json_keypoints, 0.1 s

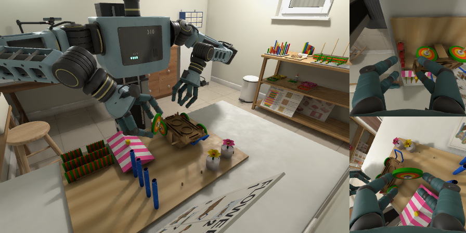R 455 -170 164, 24 62 -75, 50 -74 -46, 56, tips 18 -36 131, 19 36 131, -19 29 130, -19 -30 130. L 302 61 105, 4 -53 -84, 100 -2 5, 38, tips 19 27 131, 19 -27 131, -19 -27 131, -19 27 131. Base. Camera 829 -360 429, -69 51 -51, 59 80 0
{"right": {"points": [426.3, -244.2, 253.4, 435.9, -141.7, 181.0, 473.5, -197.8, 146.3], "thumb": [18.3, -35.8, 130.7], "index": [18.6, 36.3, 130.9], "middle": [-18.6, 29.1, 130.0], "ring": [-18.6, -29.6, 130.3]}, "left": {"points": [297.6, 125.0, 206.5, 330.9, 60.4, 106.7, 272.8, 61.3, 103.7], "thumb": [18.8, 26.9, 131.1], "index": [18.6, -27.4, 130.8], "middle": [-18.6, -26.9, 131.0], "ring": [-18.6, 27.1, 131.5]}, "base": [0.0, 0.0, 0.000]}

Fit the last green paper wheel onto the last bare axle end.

{"right": {"points": [431.9, -225.4, 235.6, 427.1, -134.0, 152.2, 478.0, -165.0, 137.8], "thumb": [18.3, -32.0, 130.3], "index": [18.6, 29.8, 130.1], "middle": [-18.6, 29.2, 129.9], "ring": [-18.6, -30.2, 130.4]}, "left": {"points": [297.6, 124.9, 206.5, 330.9, 60.2, 106.7, 272.9, 61.1, 103.7], "thumb": [18.8, 26.8, 131.1], "index": [18.6, -27.3, 130.5], "middle": [-18.6, -26.9, 130.9], "ring": [-18.6, 26.5, 131.2]}, "base": [-0.1, 0.1, 0.000]}
